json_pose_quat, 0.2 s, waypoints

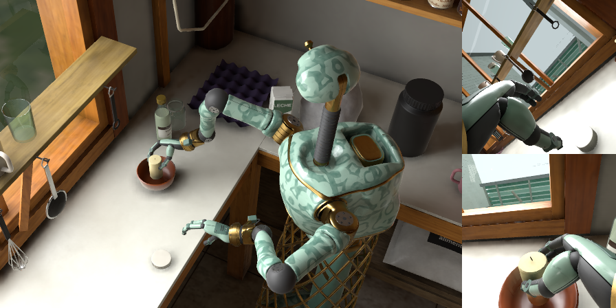R 451 -366 88, 68 39 -62, 50 -87 0, 36, tips 13 14 104, 17 63 105, 3 63 105. L 416 -6 151, 57 -30 -77, -68 36 -64, 64, tips 12 -1 105, 18 -77 105, 3 -78 105. Camera 678 933 1609, -24 -62 -75, -95 32 3
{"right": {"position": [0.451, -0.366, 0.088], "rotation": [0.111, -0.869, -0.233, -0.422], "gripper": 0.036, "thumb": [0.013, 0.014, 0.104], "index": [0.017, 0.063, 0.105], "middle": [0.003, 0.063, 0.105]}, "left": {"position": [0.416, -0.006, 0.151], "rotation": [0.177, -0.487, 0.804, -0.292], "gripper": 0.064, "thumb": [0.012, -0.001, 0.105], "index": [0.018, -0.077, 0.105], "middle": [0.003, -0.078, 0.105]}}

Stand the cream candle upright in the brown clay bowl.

{"right": {"position": [0.451, -0.366, 0.074], "rotation": [0.111, -0.870, -0.233, -0.419], "gripper": 0.021, "thumb": [0.014, 0.033, 0.100], "index": [0.017, 0.049, 0.102], "middle": [0.003, 0.055, 0.103]}, "left": {"gripper": 0.065, "thumb": [0.012, 0.000, 0.104], "index": [0.018, -0.078, 0.105]}}
